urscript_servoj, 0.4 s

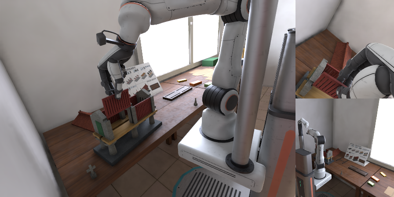R joints -65 -17 112 -62 82 51, 355 336 1076, 5 1 -100, 100 -1 5, 0, tips 21 55 176, 33 76 178, 9 76 177, -14 60 80, -31 60 72. Torso joints 387. Base. Camera -101 636 1255, 64 -67 -38, -75 -64 -13
servoj([-1.1271, -0.3015, 1.9616, -1.0791, 1.4374, 0.8815])
rq_move(254)
set_thumb([0.021, 0.055, 0.176])
set_index([0.033, 0.076, 0.178])
set_middle([0.009, 0.076, 0.177])
set_ring([-0.014, 0.060, 0.080])
set_little([-0.031, 0.060, 0.072])
set_torso([0.387])
set_base([0.000, 0.000, 0.0000])

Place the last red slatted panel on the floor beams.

servoj([-1.1261, -0.3038, 1.9877, -1.0750, 1.4088, 0.9047])
rq_move(255)
set_thumb([0.024, 0.075, 0.168])
set_index([0.031, 0.065, 0.173])
set_middle([0.008, 0.066, 0.172])
set_ring([-0.014, 0.060, 0.079])
